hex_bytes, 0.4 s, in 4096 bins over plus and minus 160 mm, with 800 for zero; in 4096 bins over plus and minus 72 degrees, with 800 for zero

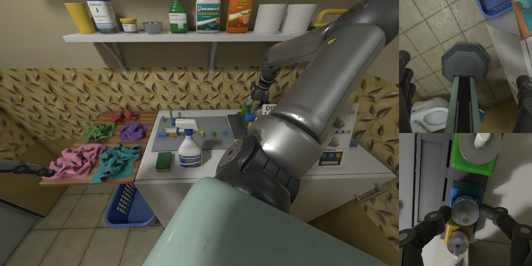R 312 426 668, -3 98 18, 96 -2 29, 31, tips 0 -26 145, 23 102 129, 0 23 146, -23 103 129. L -392 277 101, 0 100 0, 49 0 87, 126, tips 0 76 145, 23 -74 147, 0 -74 147, -23 -74 147. Base. Head -61 42. Camera 1408, 0 68 74, 100 0 0

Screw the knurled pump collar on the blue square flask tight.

7FB7F88137A57FBA29E298008417ED80079B8548007B57E7800789862800800800800800800000800800800800800800800800800800800800800800800800800
